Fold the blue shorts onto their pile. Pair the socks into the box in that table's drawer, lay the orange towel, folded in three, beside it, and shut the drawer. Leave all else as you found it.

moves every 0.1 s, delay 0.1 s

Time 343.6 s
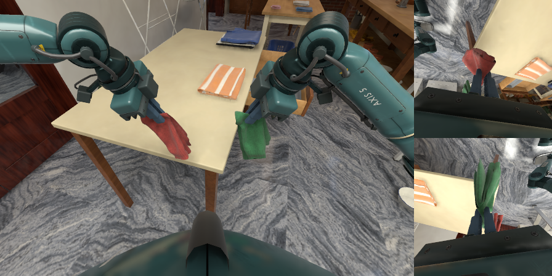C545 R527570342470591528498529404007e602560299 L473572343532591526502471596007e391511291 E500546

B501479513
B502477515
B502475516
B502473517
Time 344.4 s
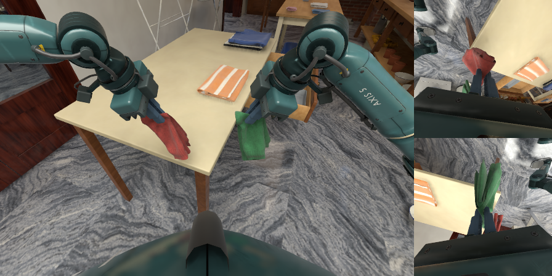C545 R527570342470591528498528404007e602560299 L473572343532591526502471596007e392511291 E500546

B502465522
B502465522
B503464523
B503463523
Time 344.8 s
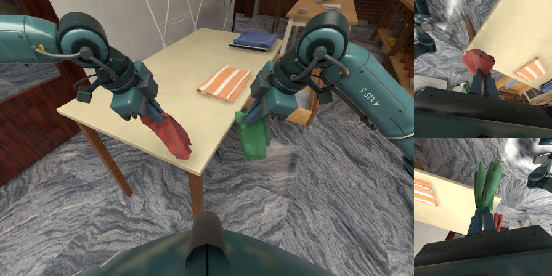C545 R527570342470591528498528404007e602560299 L473572343532591526502471596007e392511291 E500546

B503462524
B503461524
B503460525
B503460525
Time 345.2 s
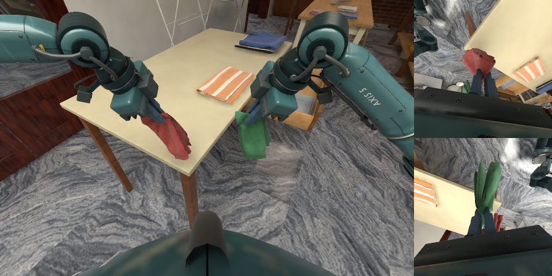C545 R527570342470591528498529404007e601560298 L473572343532591526502471596007e390511292 E500546

B503460525
B503459526
B503458526
B503458526
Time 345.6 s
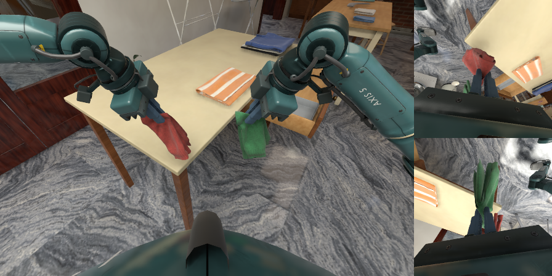C545 R527570342470591528498528404007e601560298 L473572343532591526502471596007e390511292 E500546

B503459526
B503459526
B503459526
B503460525
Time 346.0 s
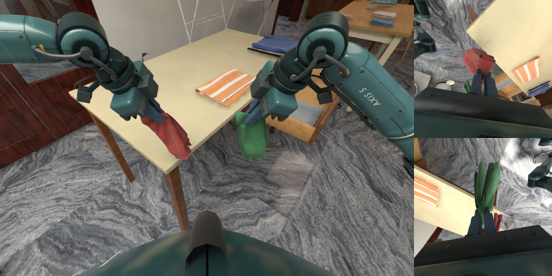C545 R527570342470591528498528404007e602560299 L473572343532591526502471596007e392511291 E500546

B503460525
B503460525
B503461524
B503462524
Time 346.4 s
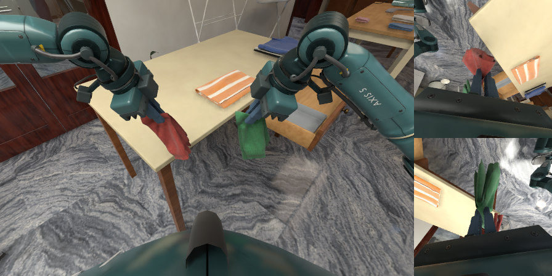C545 R527570342470591528498528404007e602560299 L473572343532591526502471596007e392511291 E500546

B503463523
B503464523
B502465522
B502466521
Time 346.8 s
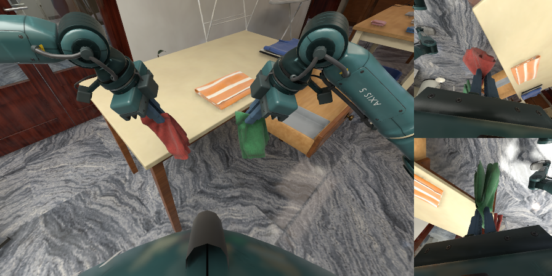C545 R527570342470591528498529404007e601560298 L473572343532591526502471596007e390511292 E500546

B502467520
B503469520
B502470519
B502472518
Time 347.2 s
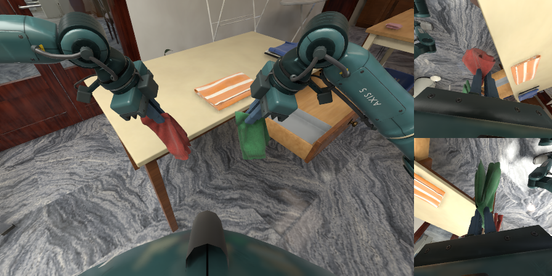C545 R527570342470591528498529404007e602560299 L473572343532591526502471596007e391511291 E500546

B502473516
B502475515
B501476515
B501479514
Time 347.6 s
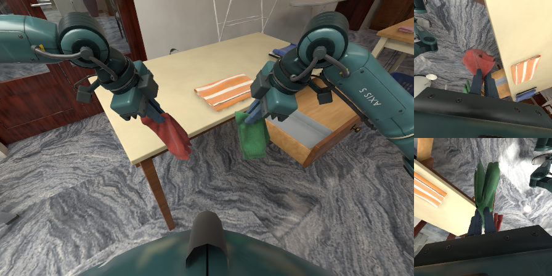C545 R527570342470591528498528404007e601560298 L473572343532591526502471596007e390511292 E500546

B501481512
B501483510
B501484510
B501486509
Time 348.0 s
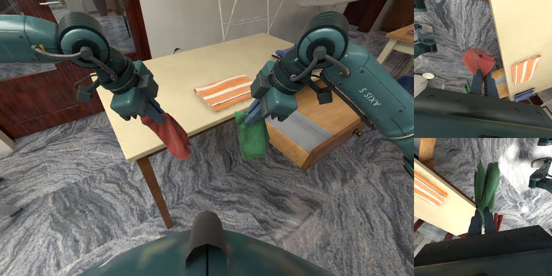C545 R527570342470591528498528404007e601560299 L473572343532591526502471596007e391511291 E500546

B501489507
B501491506
B500493505
B500495503
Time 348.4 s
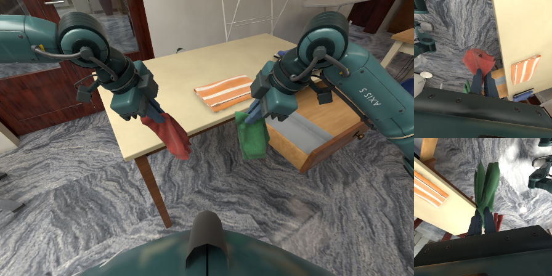C545 R527570342470591528498528404007e601560298 L473572343532591526502471596007e391511292 E500546

B500497501
hold
B500498501
B501497502
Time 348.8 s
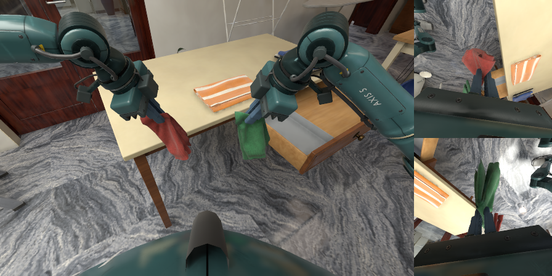C545 R527570342470591528498528404007e601560298 L473572343532591526502471596007e391511292 E500546

B501495502
B502492503
B502490504
R501500500500499500500 B503489505
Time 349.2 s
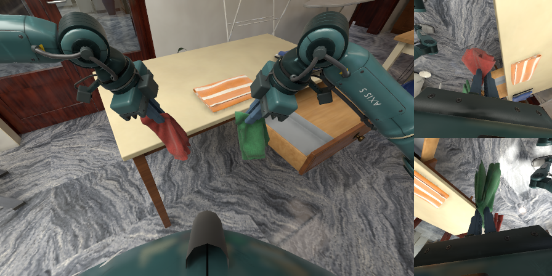C545 R527570342470591528498529404007e601560299 L473572343532591526502471596007e391511292 E500546

B503487505
B504485506
B504483507
B504481508
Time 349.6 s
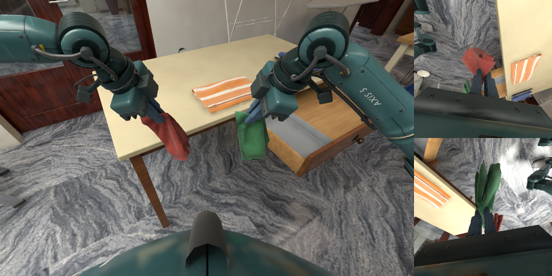C545 R527570342469591528498529404007e602560299 L473572343532591526502471596007e391511292 E500546

B504479509
B505478510
B506476510
B506475510
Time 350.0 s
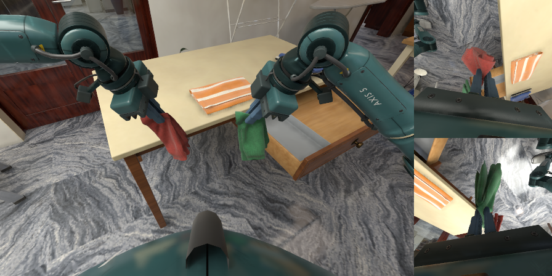C545 R527570343469591528498529404007e602560299 L473572343532591526502471596007e392511292 E500546

B506473511
B507471512
B507470513
B508469513
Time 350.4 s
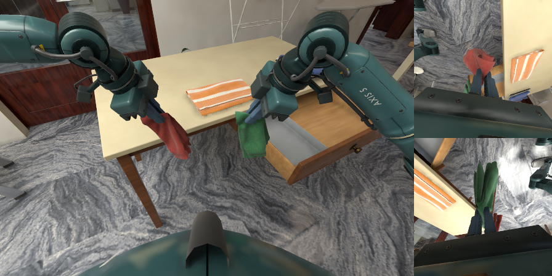C545 R527570343469591528498529404007e602560299 L473572343532591526502471596007e392511292 E500546

B508468514
B508466514
B508465515
B508464515
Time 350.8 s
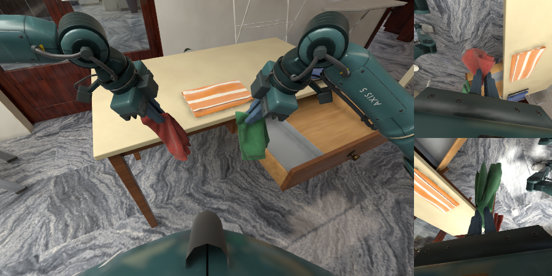C545 R527570342469591528498528404007e602560299 L473572343532591526502471596007e392511292 E500546

B509463515
B509462516
B509462516
B509461516
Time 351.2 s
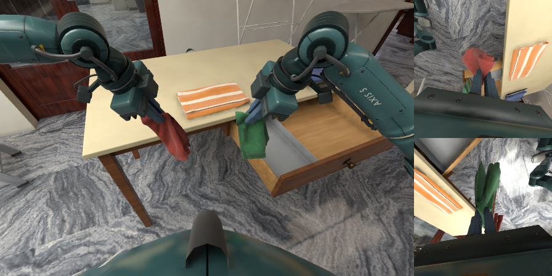C545 R527570342469591528498529404007e601560298 L473572343532591526502471596007e390511292 E500546

B510460517
B510460517
B510460517
B510459517
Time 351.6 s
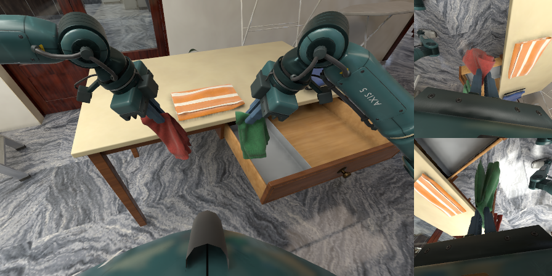C545 R527570342469591528498528404007e601560298 L473572343532591526502471596007e390511292 E500546

B510458518
B510459518
B510458518
B510459517
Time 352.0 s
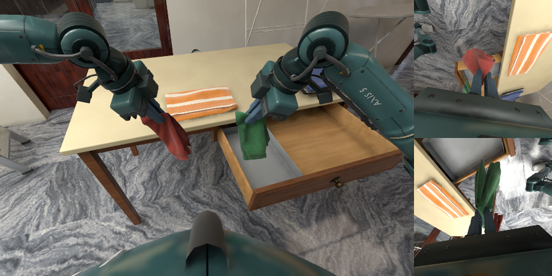C545 R527570342469591528498529404007e603560300 L473572343532591526502471596007e392511292 E500546

B510459517
B510459517
B510459517
B510459517
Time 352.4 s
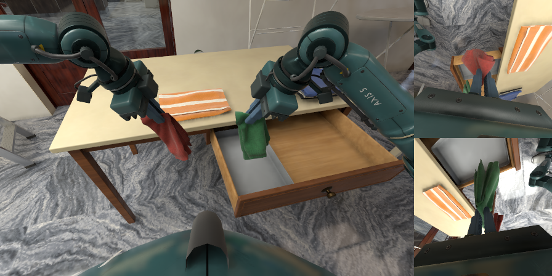C545 R527570342469591528498528404007e603560299 L473572343532591526502471596007e392511292 E500546

B509460517
B509461516
B509462516
B509463516
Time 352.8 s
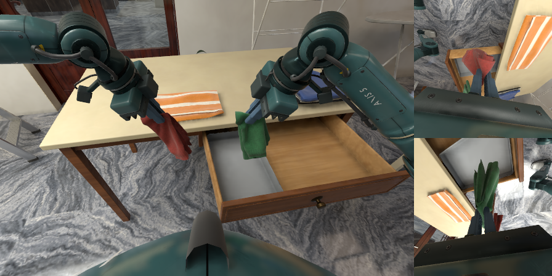C545 R527570343469591528498529404007e602560299 L473572343532591526502471596007e392511292 E500546

B509463516
B509464515
B509465515
B508467514
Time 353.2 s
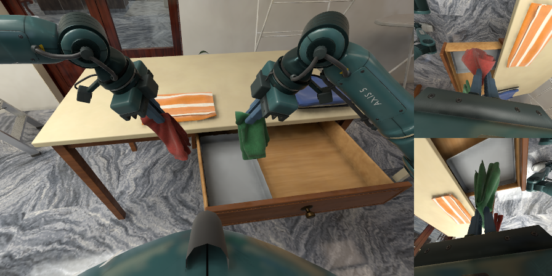C545 R527570342469591528498529404007e601560298 L473572343532591526502471596007e391511292 E500546

B507467514
B507468513
B507470512
B507472512
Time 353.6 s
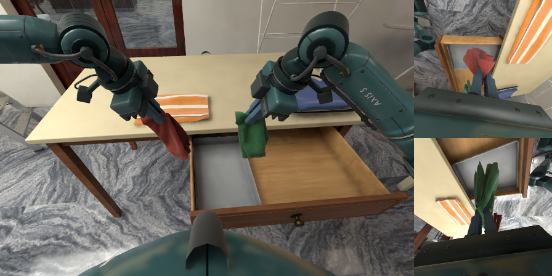C545 R527570343469591528498529404007e602560299 L473572343532591526502471596007e391511292 E500546

R499500500 B507473512
B506475511
B505476510
B505478509
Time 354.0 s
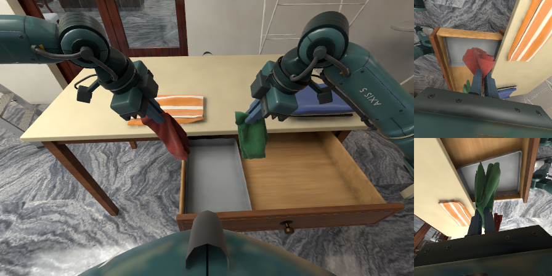C545 R527570342469591528498528404007e601560298 L473572343532591526502471596007e390511292 E500546

B505479508
B505481508
B504483507
B503485506
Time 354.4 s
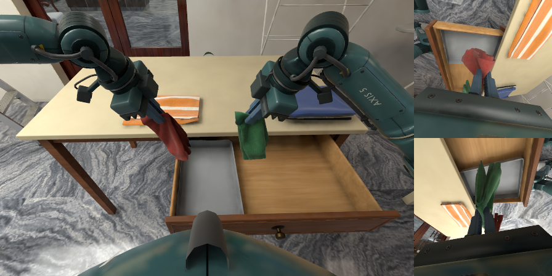C545 R527570342469591528498528404007e601560298 L473572343532591526502471596007e390511292 E500546

B503487505
B503489505
B502491504
B501493503
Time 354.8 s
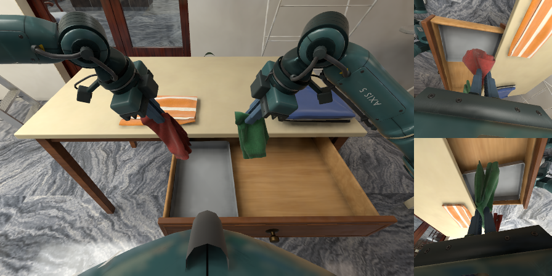C545 R527570342469591528498529404007e601560298 L473572343532591526502471596007e390511292 E500546

B501494502
B501496502
hold
hold
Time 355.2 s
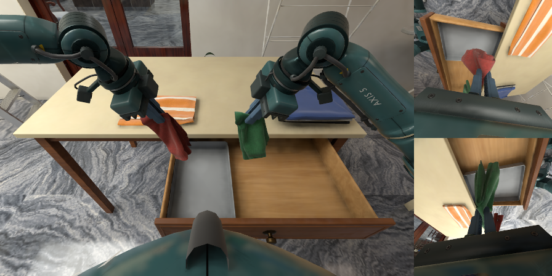C545 R527570342469591528498528404007e601560298 L473572343532591526502471596007e390511292 E500546

hold
hold
hold
hold
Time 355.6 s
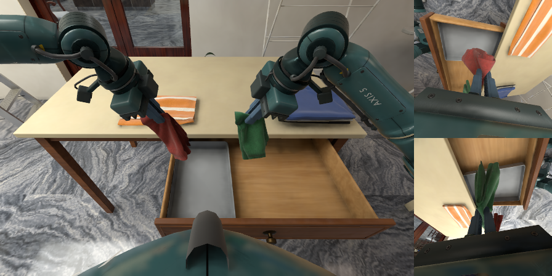C545 R527570342469591528498529404007e601560298 L473572343532591526502471596007e390511292 E500546

hold
hold
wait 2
L502502503500499500500
L504505507501498500500
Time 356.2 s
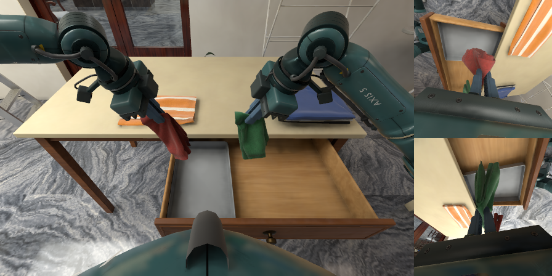C545 R527570342469591528498529404007e601560298 L473572343532591526502471596007e391511292 E500546

L507508511502496501500
L509510514502495501500
L510513517502493501500
L511517519503492501500
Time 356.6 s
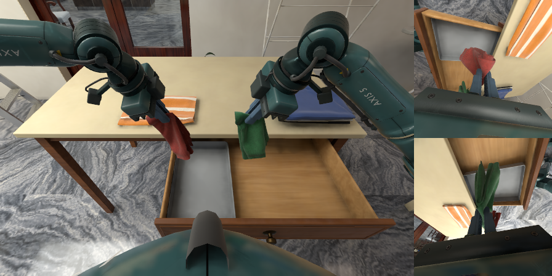C545 R527570342469591528498529404007e601560298 L476575349529591530497469595007e396511297 E500546

L511519519504492502500
L510519519503492502500
L509520518503492501500
L507521516503492501500
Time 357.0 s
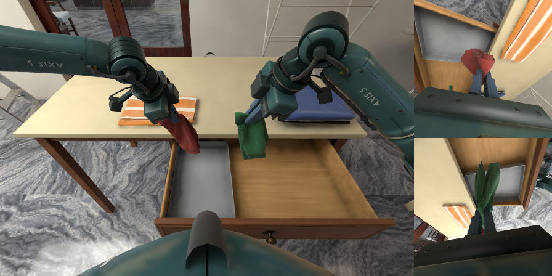C545 R527570342469591528498529404007e601560298 L481584357523590537486465593007e405513304 E500546

L506523515503493501500e520506513
L506524515502495502500
L505525515502496502500
L504527514502495501500
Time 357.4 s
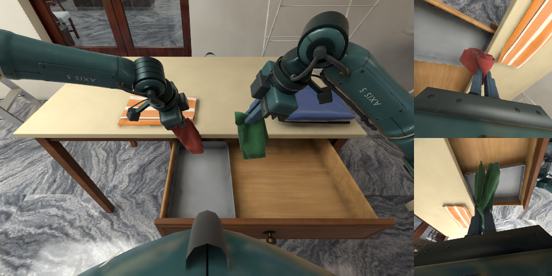C545 R527570342469591528498529404007e601560298 L484594363517589542479462590007e412517309 E500546

L504527511501495501500
L504527508501496501500
L503527503501497501500
L501527497
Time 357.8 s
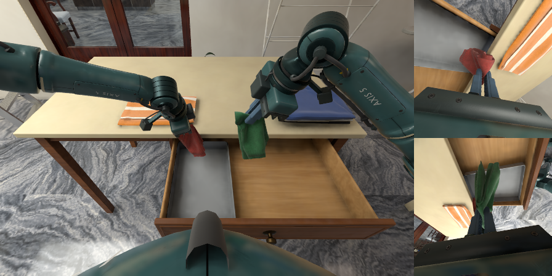C545 R527570342469591528498529404007e601560298 L485604367513589544474460588007e417522312 E500546

L501525490501499500500
L501525485e502511502
L501524482499500500500e503509502
L501521481497500500500
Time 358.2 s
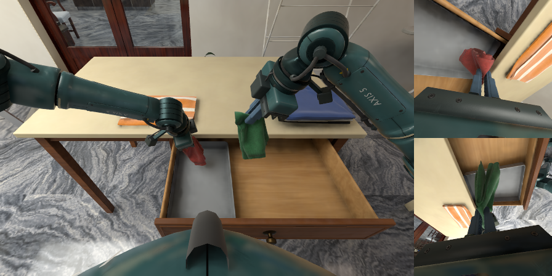C545 R527570342469591528498528404007e601560298 L486616363512588545473459587007e419529314 E500546

L501520479496500500500
L501519478495499500500
L501519477495499500500
L501518477495500500500
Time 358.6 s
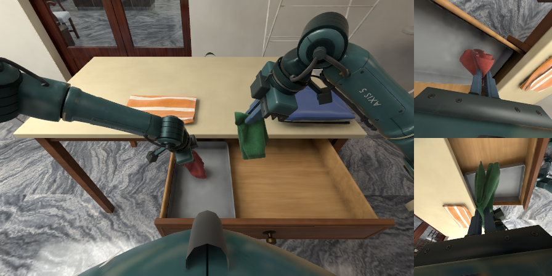C545 R527570342469591528498528404007e601560298 L486625354512591540472465589007e419533314 E500546

L501519477493500499500
L500519479492499498500
L500520479491499498500
L500520480491500498500
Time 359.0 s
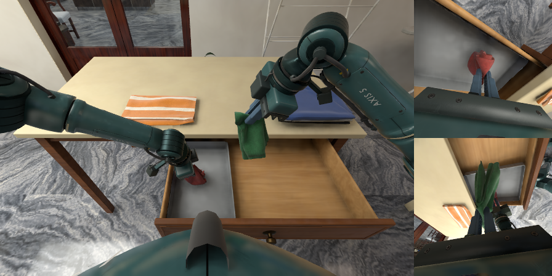C545 R527570342469591528498528404007e601560298 L486633344513594530471475592007e418539314 E500546

L500518483492500498500e501508500
L500515486493500499500
L501511489495500499500
L500508492496500499500
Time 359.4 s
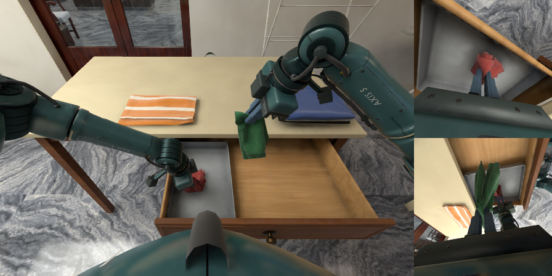C545 R527570342469591528498529404007e601560298 L487640337515597520471485595007e419541314 E500546

L500505496
hold
hold
hold
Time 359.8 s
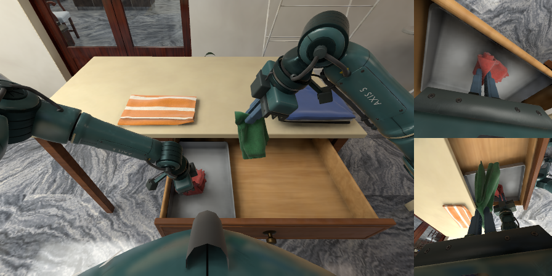C545 R527570342469591528498529404007e601560298 L487642336516597517471488595007e419542314 E500546

hold
L500500500500499500500
L499500499499498500500
L499501498498496500500
L499502498498494501500
L500503498498492501500
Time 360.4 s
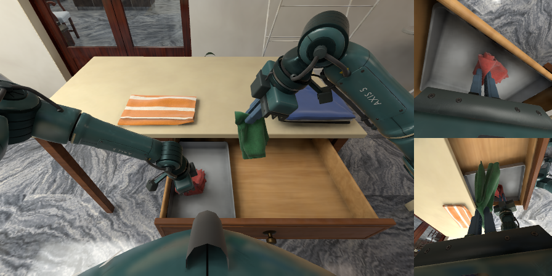C545 R527570342469591528498529404007e601560298 L486642335514598516466490593007e419543314 E500546

L499504497497490501500
L499503497496489500500
L499502498497490500500
L499502498498493500500
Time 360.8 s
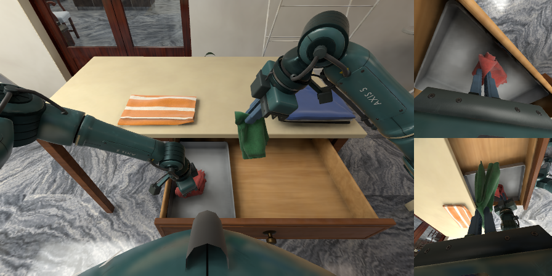C545 R527570342469591528498529404007e601560298 L486643334511598513452494588007e420545314 E500546

L500502498498495501500
L500501499
L500501500499498500500
L499501500500499500500
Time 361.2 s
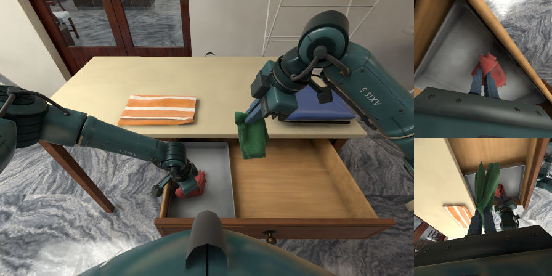C545 R527570342469591528498529404007e601560298 L486644333510599512448495585007e420545314 E500546

hold
hold
hold
L501499500500500500505
L501499499500500500517
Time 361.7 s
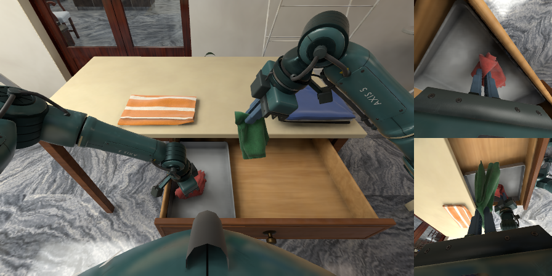C545 R527570342469591528498529404007e601560298 L486644333510599512448495585011e420545314 E500546

L501499499
L500499499500500500517
L501499499
L501499499500500499517
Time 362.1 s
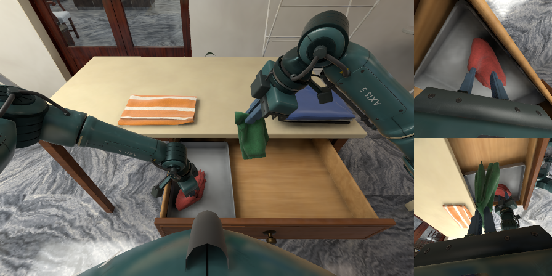C545 R527570342469591528498529404007e601560298 L486643333510599512448495585037e420545314 E500546

L501499499
L500499499500501500500
hold
hold
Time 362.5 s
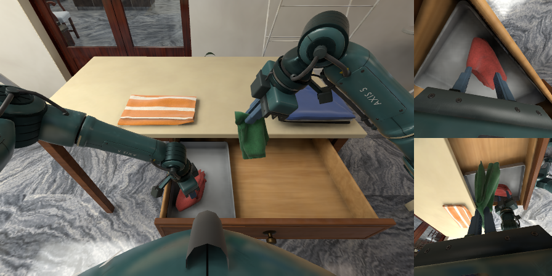C545 R527570342469591528498529404007e601560298 L486643333510599512448495586050e420545314 E500546

hold
L501495499
L502489497500499500504
L502482497e499486501
L502477497
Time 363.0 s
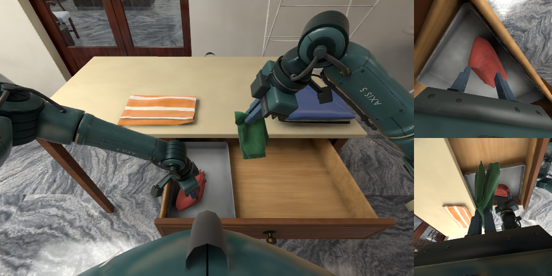C545 R527570342469591528498529404007e601560298 L487639332510599512448495585054e420542314 E500546

L501470498501502500500
L499464499502505499500
L497462502503506499500
L495462503503507499500
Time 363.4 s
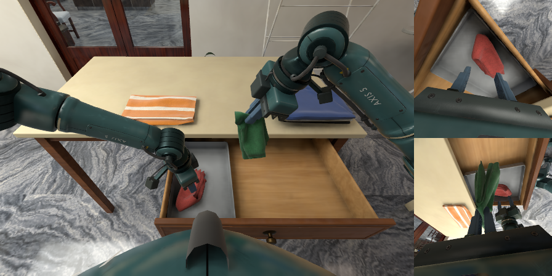C545 R527570342469591528498529404007e601560298 L487624332512598515453493588054e415533312 E500546

L494465504503507499500
L493467504503507499500e485479491
L491470505503508499500e485481490
L487472506503509498500e482483487
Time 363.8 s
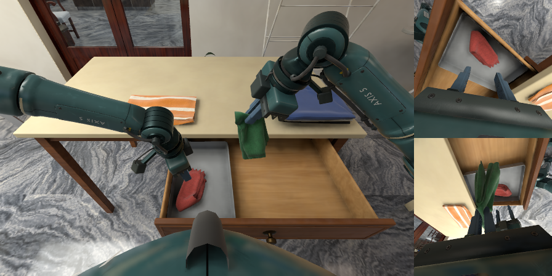C545 R527570342469591528498528404007e601560298 L483610333515597518462489592054e408524309 E500546

L482475508503508498500
L478475509503508498500
L475476510503509499500
L472477510503509499500
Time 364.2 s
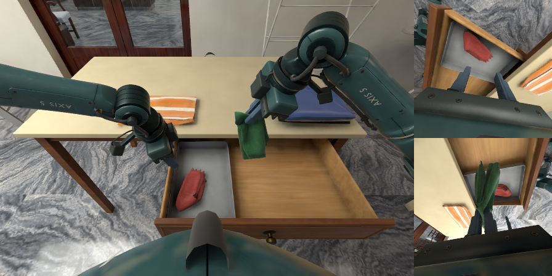C545 R527570342469591528498528404007e601560298 L476600337520596520472486595054e400520303 E500546

L468479511503508498500
L465481513503508498500
L467485512503507499500
L472489510502506499500
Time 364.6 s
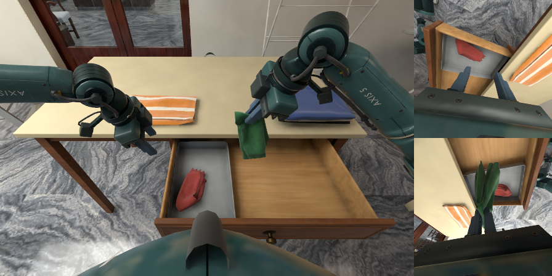C545 R527570342469591528498529404007e601560298 L461591343525594522485482597054e386520290 E500546

L478492508501505499500
L484495506501504500500
L492498503501502500500
L497499501
